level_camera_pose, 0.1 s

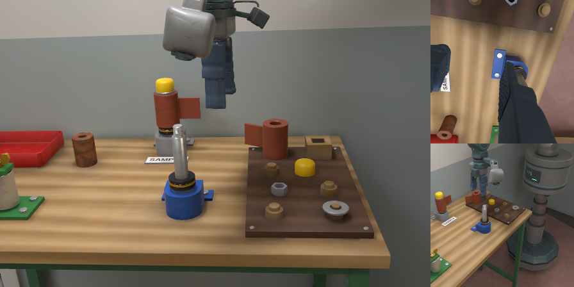R -9 235 744, -1 100 -7, -23 -7 -97, 63. Camera 399, -2 39 92, 100 5 0
R498559436499600493477493403063

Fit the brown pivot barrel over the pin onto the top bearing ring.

R506562447498600496455495411063
